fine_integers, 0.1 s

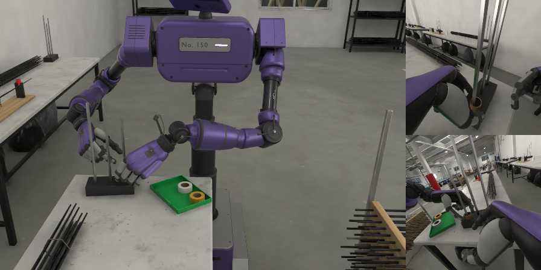R 377 -445 94, 7 79 -60, 100 -9 0, 51, tips 26 28 217, 26 135 220, 11 76 130, -17 70 116, -37 68 104. L 550 -360 79, -35 -51 -79, -82 57 0, 34, tips 26 -40 218, 27 -124 220, 10 -76 129, -17 -70 116, -37 -68 104. Camera 2173 21 978, -92 -1 -39, -2 100 1
37704,-44482,9366,-17547,-16061,-8745,5092,2643,2840,21725,2623,13505,21953,1107,7598,12985,-1722,7018,11574,-3707,6849,10423,55039,-35981,7899,11754,-22294,4051,3386,2599,-3978,21786,2700,-12400,22002,1046,-7569,12942,-1713,-6989,11558,-3699,-6816,10412

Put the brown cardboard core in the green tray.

37707,-44450,9393,-17548,-16061,-8748,5070,2644,2820,21725,2689,13471,21952,1104,7614,12941,-1731,7013,11583,-3674,6894,10375,55098,-35906,7974,11797,-22293,4094,3358,2603,-3985,21787,2635,-12393,21992,1031,-7600,12970,-1720,-6996,11518,-3734,-6816,10454
